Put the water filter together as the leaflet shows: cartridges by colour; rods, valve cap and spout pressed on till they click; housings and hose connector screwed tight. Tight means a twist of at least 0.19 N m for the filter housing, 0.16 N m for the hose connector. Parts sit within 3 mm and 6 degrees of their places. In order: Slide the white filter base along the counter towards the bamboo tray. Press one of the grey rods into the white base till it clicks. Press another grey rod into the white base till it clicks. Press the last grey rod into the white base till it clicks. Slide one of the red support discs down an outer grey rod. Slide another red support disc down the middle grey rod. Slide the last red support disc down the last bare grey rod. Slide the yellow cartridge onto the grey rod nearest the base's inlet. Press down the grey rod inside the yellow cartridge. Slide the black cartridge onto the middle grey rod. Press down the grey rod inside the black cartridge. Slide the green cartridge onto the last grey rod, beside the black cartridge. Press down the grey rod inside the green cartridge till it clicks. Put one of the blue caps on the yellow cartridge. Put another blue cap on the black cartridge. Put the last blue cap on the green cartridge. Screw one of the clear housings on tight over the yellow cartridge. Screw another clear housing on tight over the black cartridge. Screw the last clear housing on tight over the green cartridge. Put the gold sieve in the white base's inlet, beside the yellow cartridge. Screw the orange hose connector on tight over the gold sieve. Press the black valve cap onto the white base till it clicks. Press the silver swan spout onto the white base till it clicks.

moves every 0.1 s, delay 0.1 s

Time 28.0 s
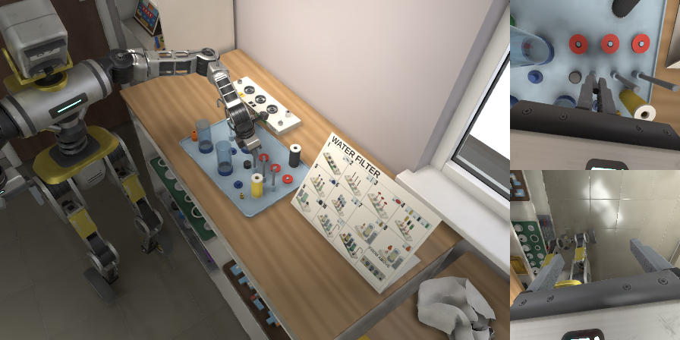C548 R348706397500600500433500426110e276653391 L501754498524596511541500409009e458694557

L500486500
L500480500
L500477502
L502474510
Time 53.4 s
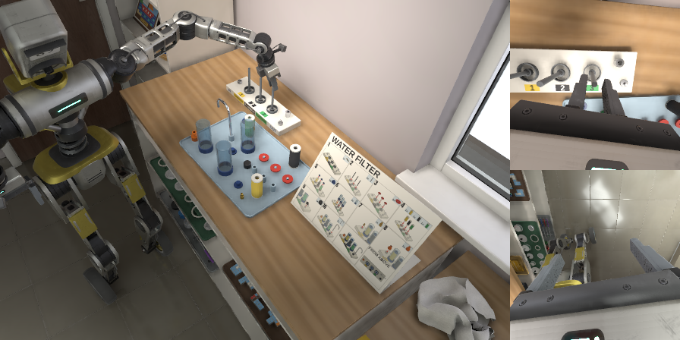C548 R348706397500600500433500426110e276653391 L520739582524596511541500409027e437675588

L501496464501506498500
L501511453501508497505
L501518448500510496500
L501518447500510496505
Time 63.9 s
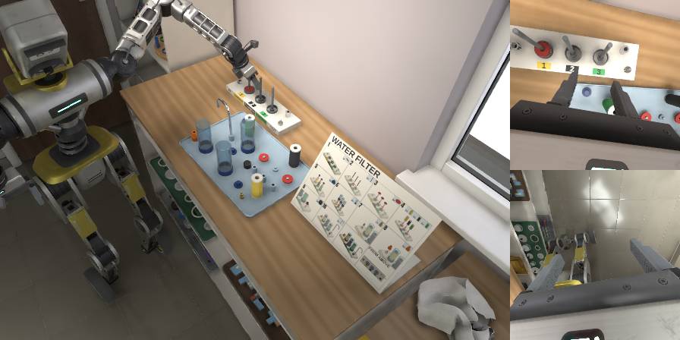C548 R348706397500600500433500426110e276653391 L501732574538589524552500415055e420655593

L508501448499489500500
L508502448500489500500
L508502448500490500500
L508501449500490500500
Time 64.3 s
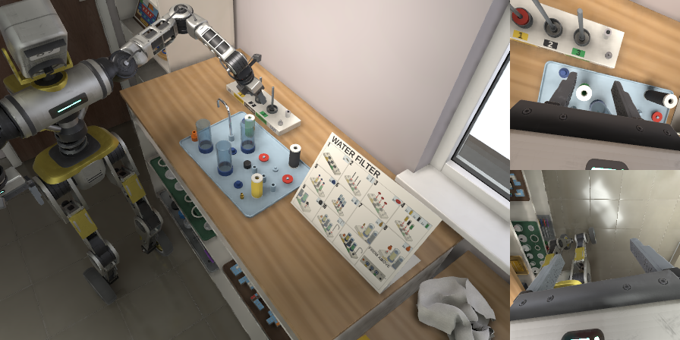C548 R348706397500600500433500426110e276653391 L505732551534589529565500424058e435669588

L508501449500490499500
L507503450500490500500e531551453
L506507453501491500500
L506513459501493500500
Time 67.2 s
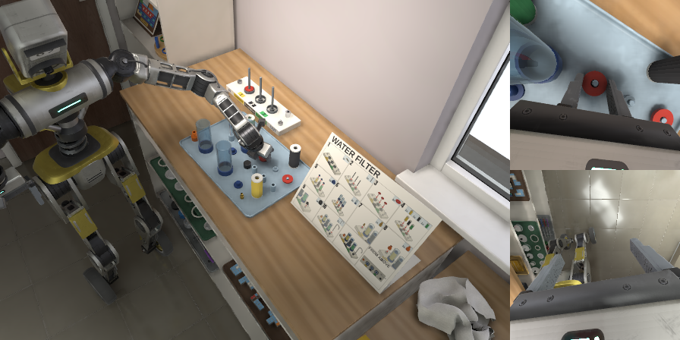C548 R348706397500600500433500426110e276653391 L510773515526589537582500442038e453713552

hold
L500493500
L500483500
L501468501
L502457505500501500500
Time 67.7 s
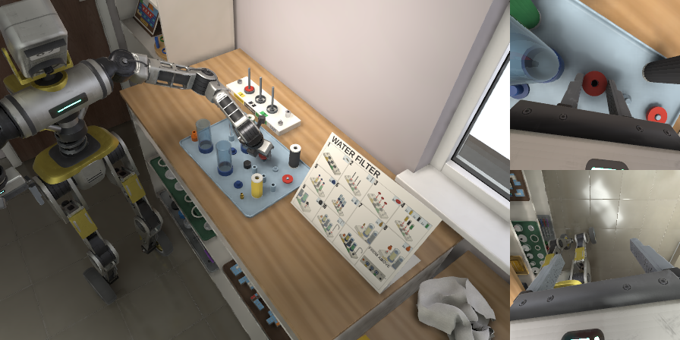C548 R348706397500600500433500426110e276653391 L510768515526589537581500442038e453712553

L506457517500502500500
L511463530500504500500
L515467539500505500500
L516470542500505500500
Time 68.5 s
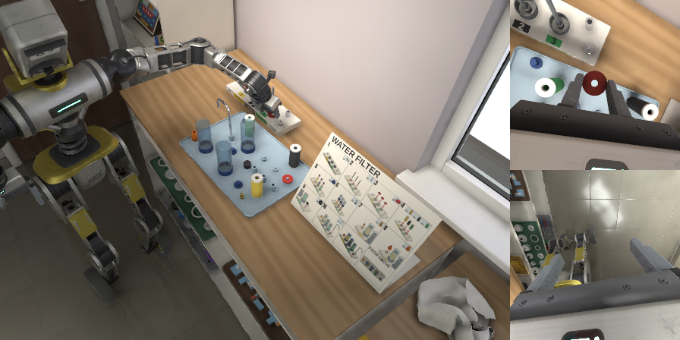C548 R348706397500600500433500426110e276653391 L519739543531589533573500432038e449693573

L496487550500506500500
L491491551500505500500
L488494552500505500500
L487496553500506501500e471461516
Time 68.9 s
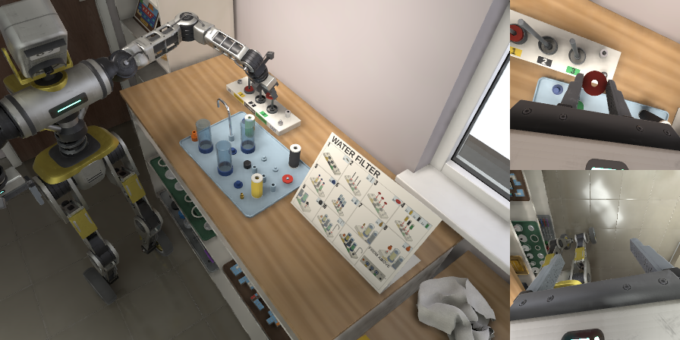C548 R348706397500600500433500426110e276653391 L516734565534589530567500426038e439675586

L486496553500506501500e470470514
L486496553500505500500
L487497551500505500500
L488498546500505500500
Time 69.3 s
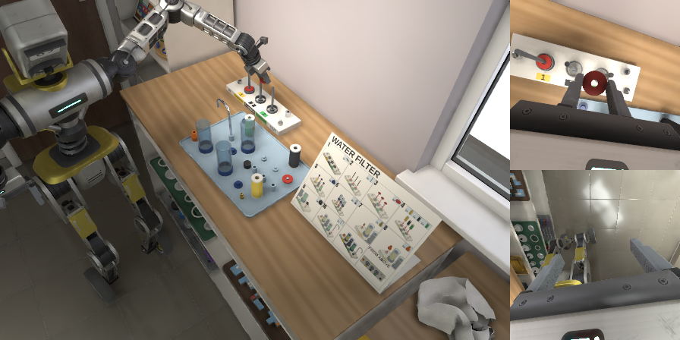C548 R348706397500600500433500426110e276653391 L510733588536589527560500420038e426661592

L492504530500503500500
L496509515
L499507505
L500502501500501500500
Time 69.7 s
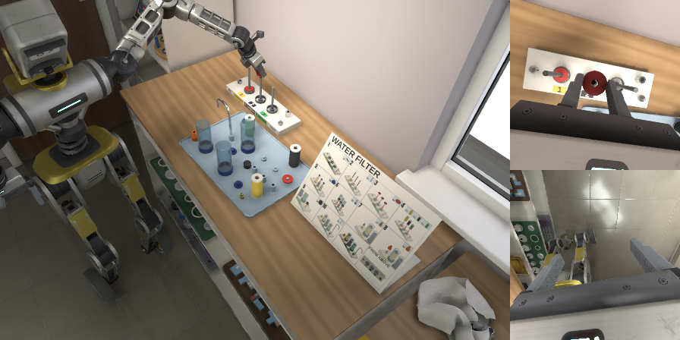C548 R348706397500600500433500426110e276653391 L507735600537589526557500418038e421658594

hold
hold
L500505500
L500510499
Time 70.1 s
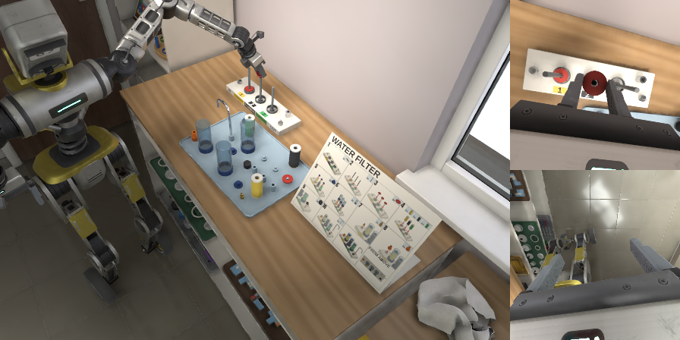C548 R348706397500600500433500426110e276653391 L507735600538589525556500417038e421658594

L500512499
L500511500
L500514500
L500520500
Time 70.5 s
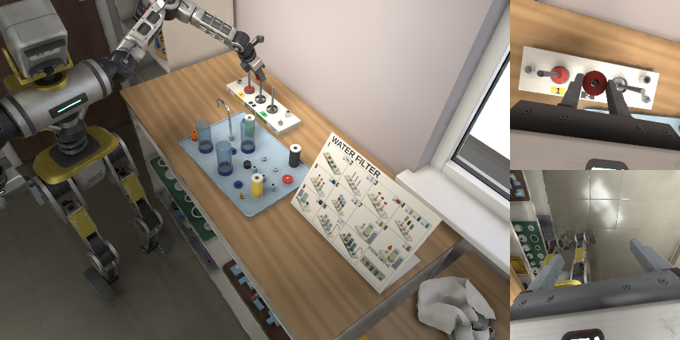C548 R348706397500600500433500426110e276653391 L507740600537589525557500418038e422659593

L500527500
L500532500
L500534500
L500533500
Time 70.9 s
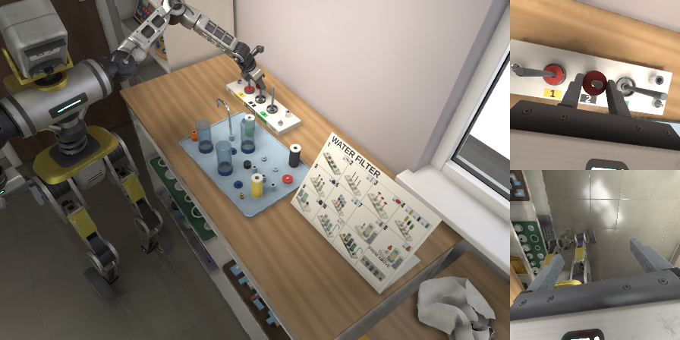C548 R348706397500600500433500426110e276653391 L507752600537589525557500418038e426663592

L500528499
L500522500
L499515500
L500508500
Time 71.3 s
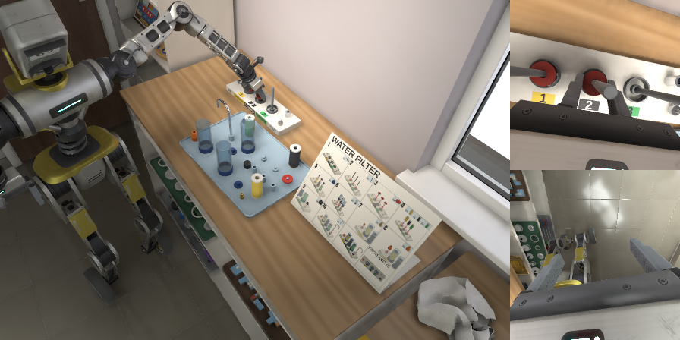C548 R348706397500600500433500426110e276653391 L507764600537589525557500418038e431668591

L500503500
hold
hold
hold
L500500500500500500517
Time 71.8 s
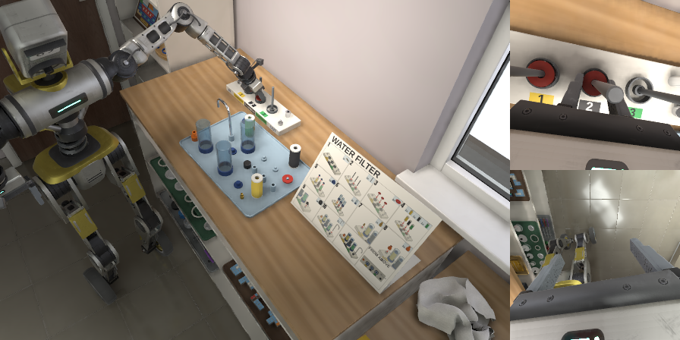C548 R348706397500600500433500426110e276653391 L507765600537589525557500418038e432669590

hold
hold
hold
L500493500
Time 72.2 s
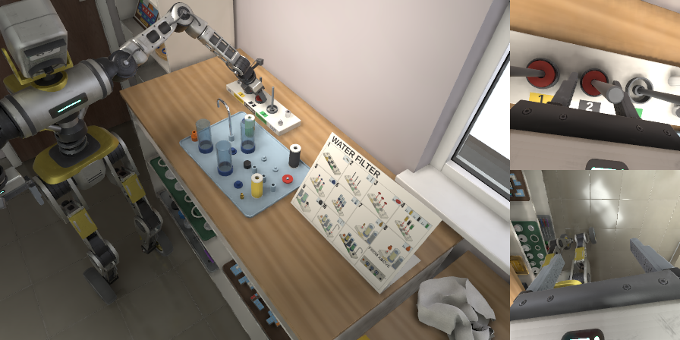C548 R348706397500600500433500426110e276653391 L507765600537589525557500418055e432669590

L500480500
L500466500e485487507
L500457500
L500453500
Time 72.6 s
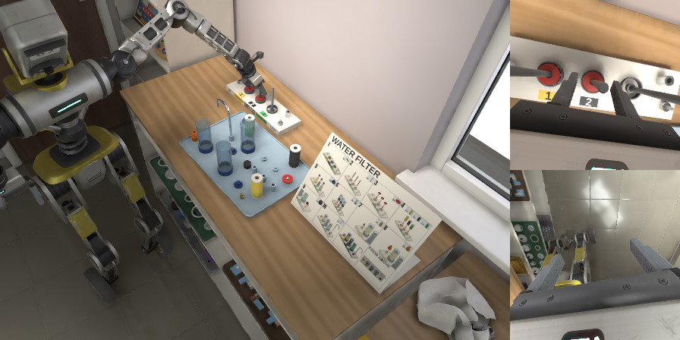C548 R348706397500600500433500426110e276653391 L507755600538589525557500418055e429666592

L500452500
L501457495
L504466485500501500500
L507480472500502500500
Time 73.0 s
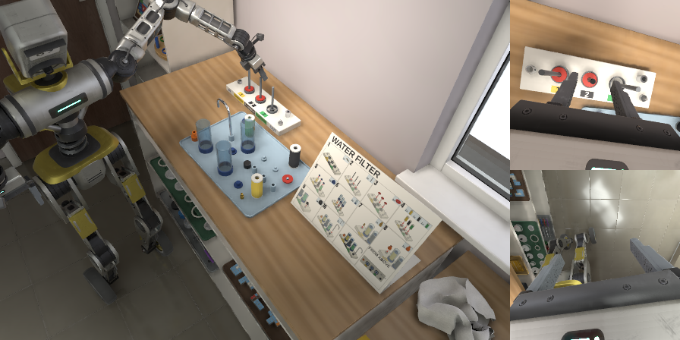C548 R348706397500600500433500426110e276653391 L508735598538589525556500417055e421658594

L510495459500503500500
L511505451500504500500
L511507449500505500500
L511507449500505500503
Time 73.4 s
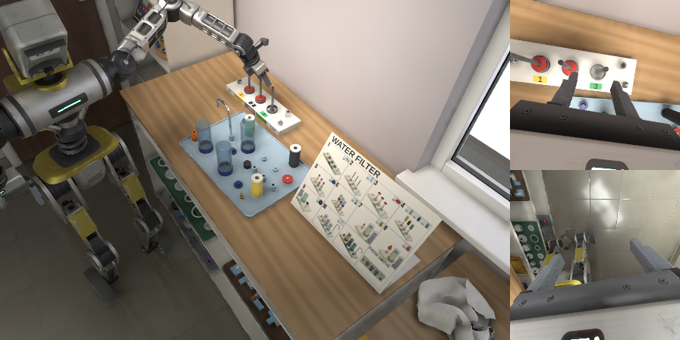C548 R348706397500600500433500426110e276653391 L512733580539589523552500415055e426659592

L511507449500504500500
L512507449500504500500
L512508449500504500500
L511510450500504500500
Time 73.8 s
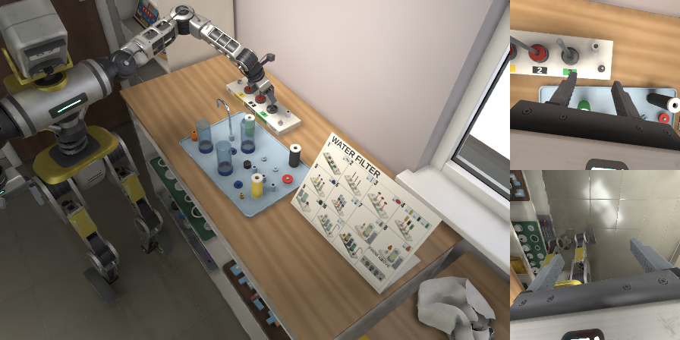C548 R348706397500600500433500426110e276653391 L517736558540589521546500411058e436670588

L511512451500504500500
L511513451500505499500
L511514451500505499500e521535470
L511516452500504500500
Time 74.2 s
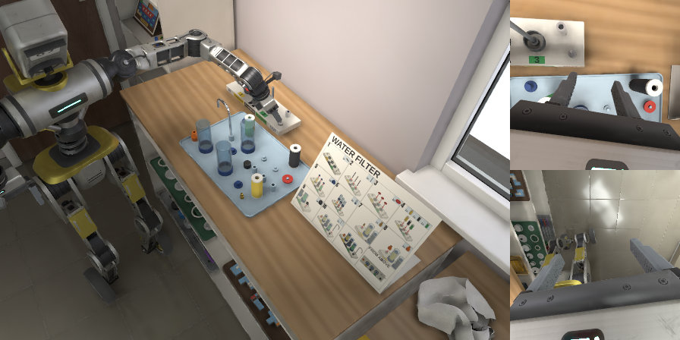C548 R348706397500600500433500426110e276653391 L521741536542589518540500408058e446688578

L511517452500504500500
L510520453500505500500
L510521454500505499500
L510523454499504499500
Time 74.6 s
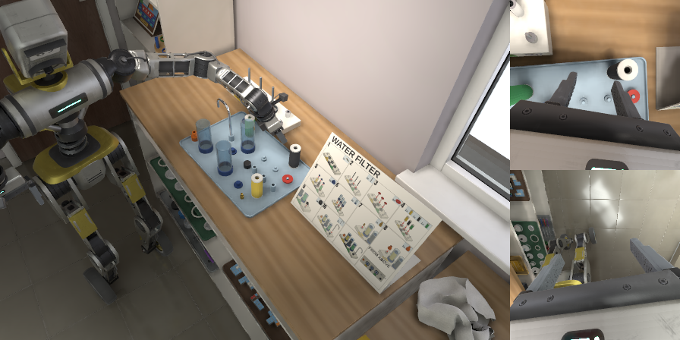C548 R348706397500600500433500426110e276653391 L526749515542589516534500406058e454701562

L510524454499504500500
L509524456500505500500
L509523459500504499500
L508520466500503499500
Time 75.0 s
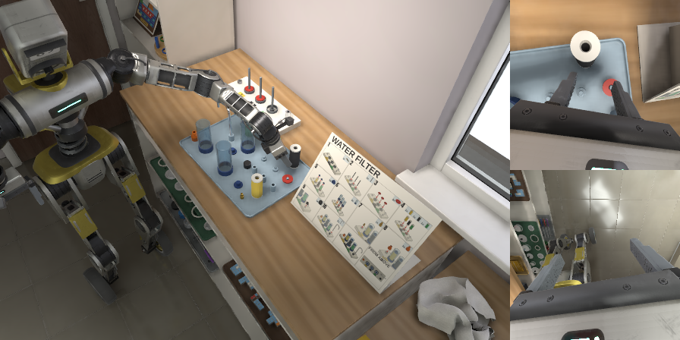C548 R348706397500600500433500426110e276653391 L530759496543589513528500404058e457708544

L505515475500503500500
L503509486
hold
hold
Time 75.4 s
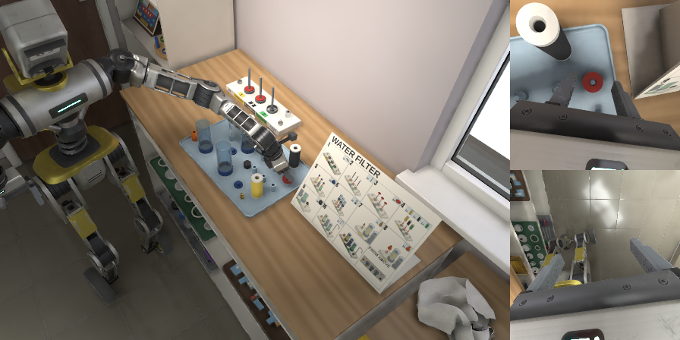C548 R348706397500600500433500426110e276653391 L532765486543589512525500403058e458711532

L500500500
hold
L500505500
L500512501
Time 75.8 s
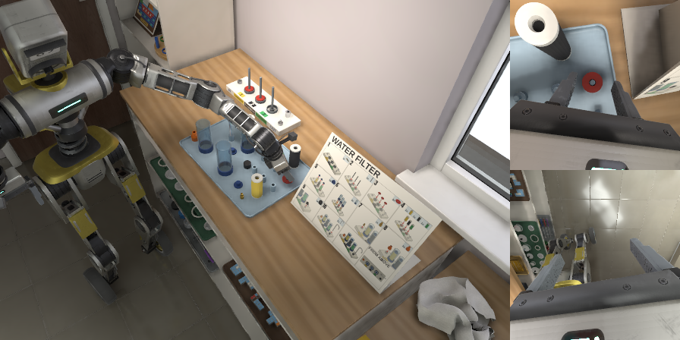C548 R348706397500600500433500426110e276653391 L532765486544589512525500403058e458711532

L499517501
L499516501
L500512500
L500507500
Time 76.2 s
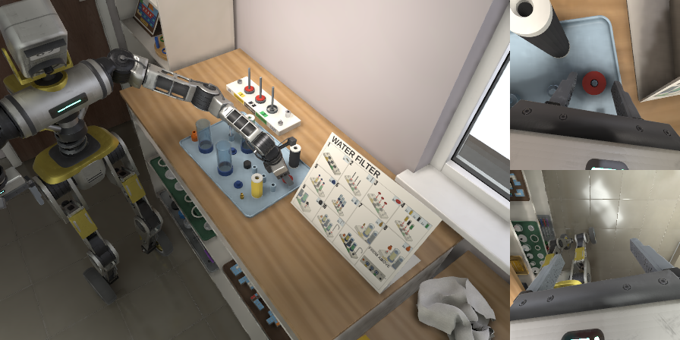C548 R348706397500600500433500426110e276653391 L532772487544589512525500403058e457713531

L500504500
hold
hold
L500500500500500500472
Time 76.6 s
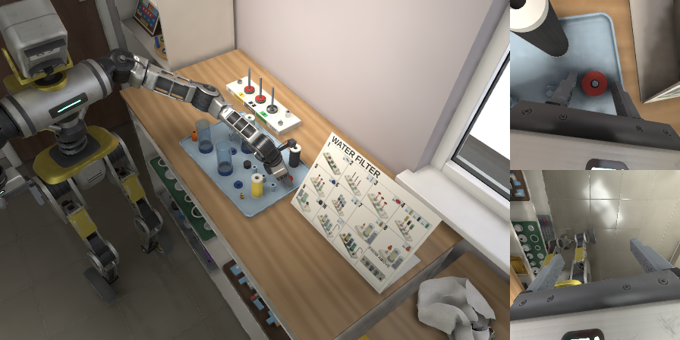C548 R348706397500600500433500426110e276653391 L532773487544589512525500403058e456713530

hold
hold
hold
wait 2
L500492500
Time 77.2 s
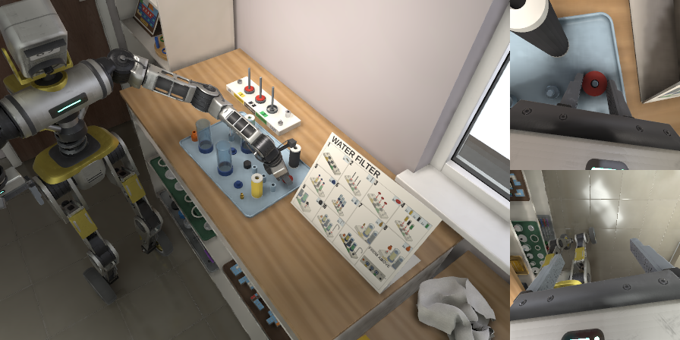C548 R348706397500600500433500426110e276653391 L532773487544589512525500403039e456713530

L499484502
L497474509
L494469519500499500500
L489473534500498500500
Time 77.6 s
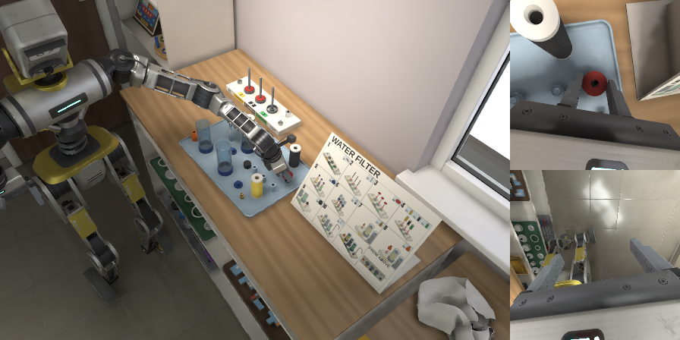C548 R348706397500600500433500426110e276653391 L531767488544589512525500403039e457712534

L484480546500497500500
L482483551500497500500
L482483552500497501500
L482483552500497501500
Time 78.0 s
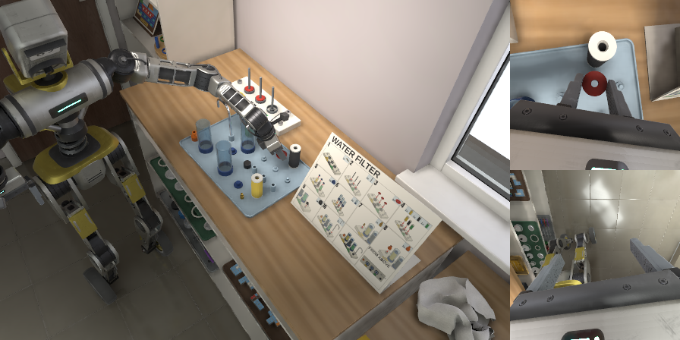C548 R348706397500600500433500426110e276653391 L525756506544589513529500404039e455706555

L482484551500497501500
L484484551500497501500
L486483552500497501500
L490483552500497500500
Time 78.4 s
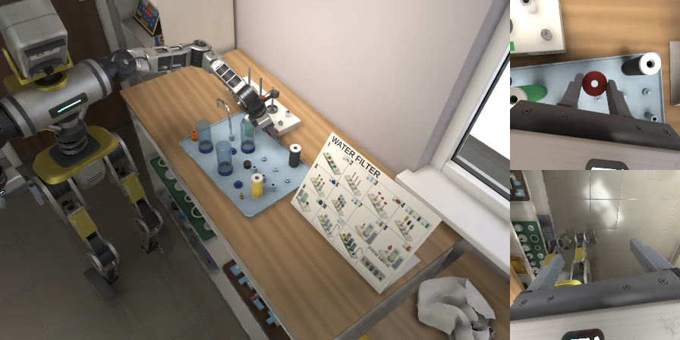C548 R348706397500600500433500426110e276653391 L518749528543589515532500405039e448693575

L494483552500498500500
L499483552500498501500
L503483553500497501500
L506484553500497500500
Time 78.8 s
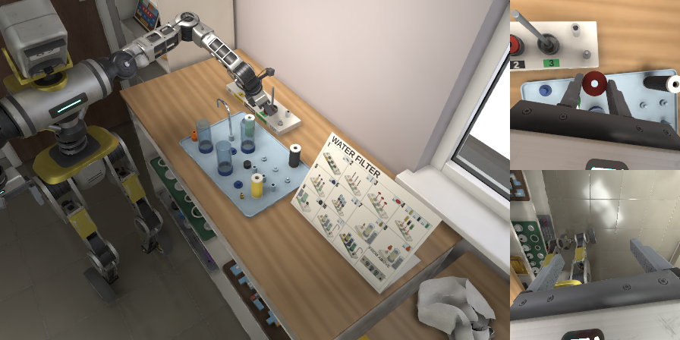C548 R348706397500600500433500426110e276653391 L515742551542589516536500407039e438673586

L508484553500497500500
L509484551500497500500
L509486546500497500500
L507496531
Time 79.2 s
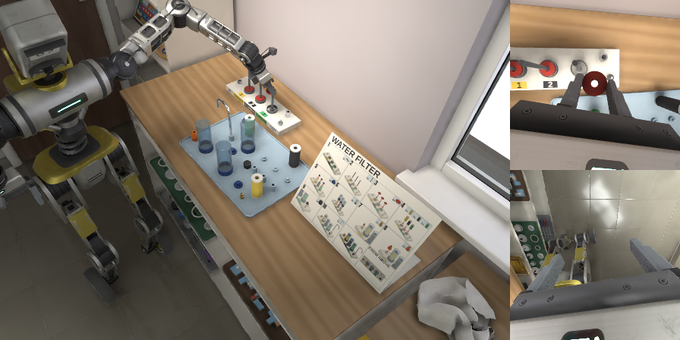C548 R348706397500600500433500426110e276653391 L518735574541589518540500408039e432663589

L503505516
L501506505
hold
hold
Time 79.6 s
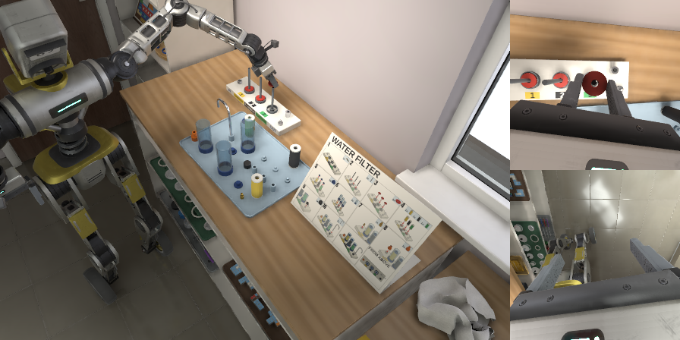C548 R348706397500600500433500426110e276653391 L520735582541589518541500409039e431663589

L500505499
L500510499
L500512500
L500511500
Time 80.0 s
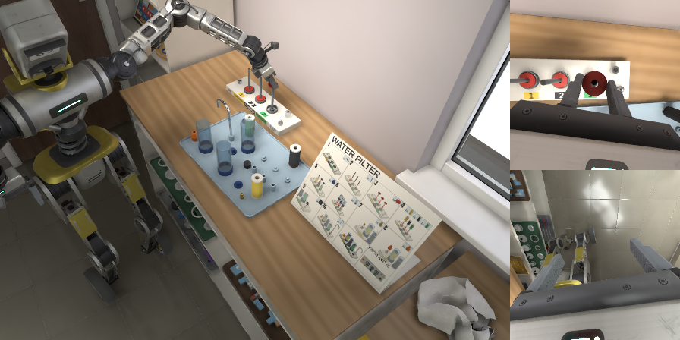C548 R348706397500600500433500426110e276653391 L520737582541589519541500409039e432663589

L500515500
L500520500
L500526500
L500531500
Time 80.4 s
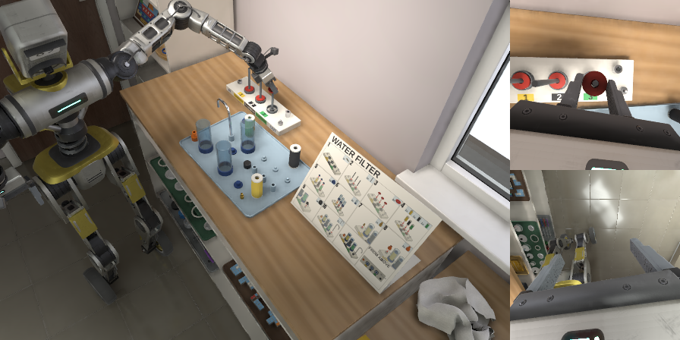C548 R348706397500600500433500426110e276653391 L520744582541589519541500409039e433666589

L500534500
L500534500
L500529500
L499522500
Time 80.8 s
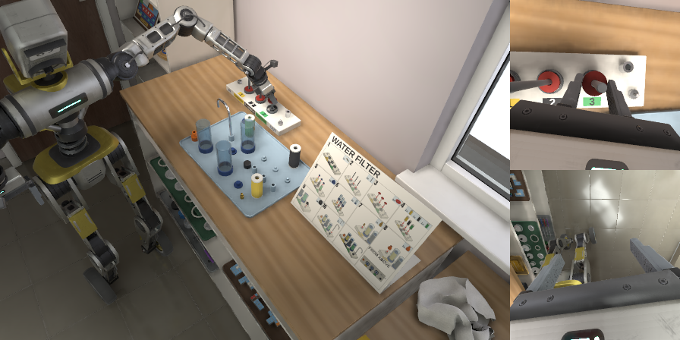C548 R348706397500600500433500426110e276653391 L520758582541589519541500409039e437672587

L500514500
L500508500
hold
hold
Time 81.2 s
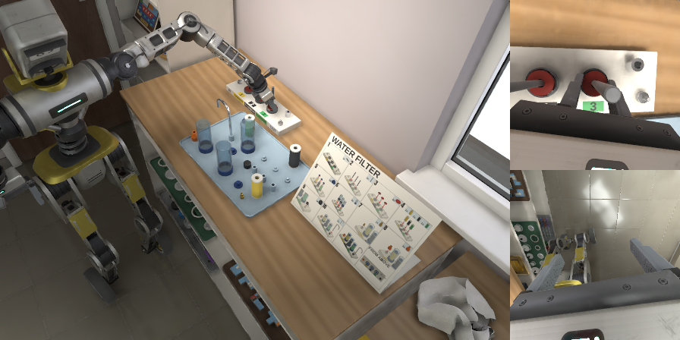C548 R348706397500600500433500426110e276653391 L520765582541589519541500409039e439676586

L500500500
hold
L500500500500500500516
hold
hold
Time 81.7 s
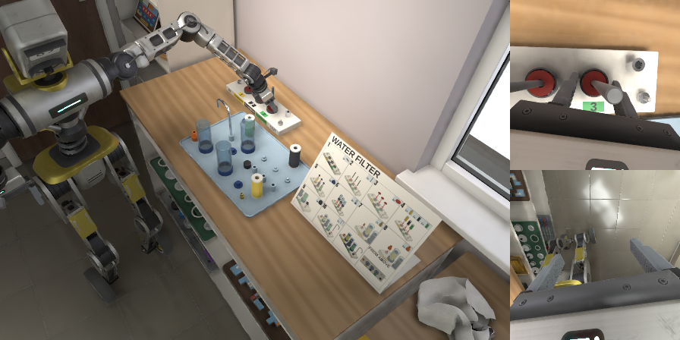C548 R348706397500600500433500426110e276653391 L520765582541589519541500409055e439676586

hold
L500498500
L500487500
L500473500
L500460500e488482507
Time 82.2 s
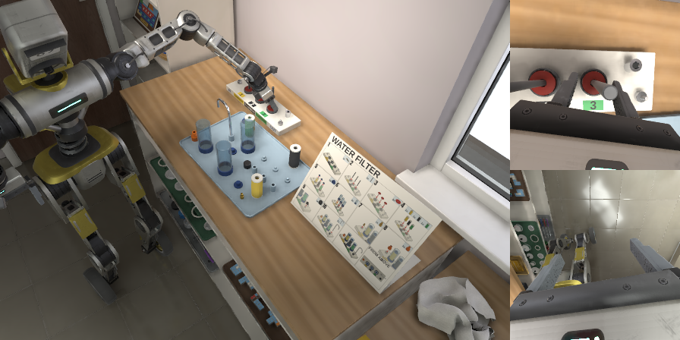C548 R348706397500600500433500426110e276653391 L520761582541589519541500409055e438675586

L500454499
L500452500
L500454499500500500500
L499462490500501500500
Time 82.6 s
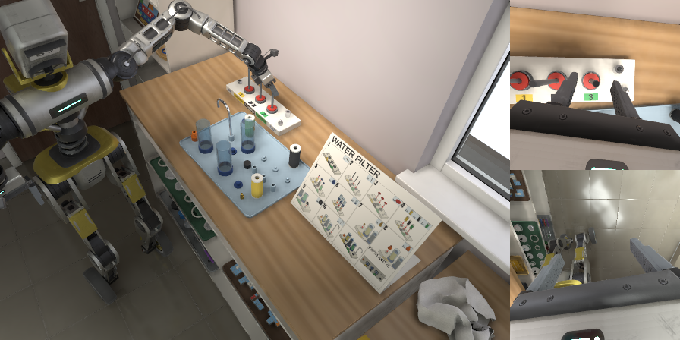C548 R348706397500600500433500426110e276653391 L520741582541589519542500409055e433666589

L497473478500502500500
L495489464500503500500
L494502453500504501500
L493509448500505501500
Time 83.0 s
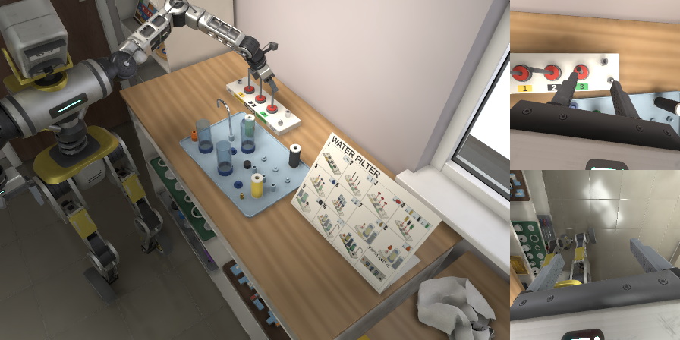C548 R348706397500600500433500426110e276653391 L518732571542589517538500408055e431663589

L493510447500505501500
L493509447499505500500
L493509447499505500500
L492508447500504501500
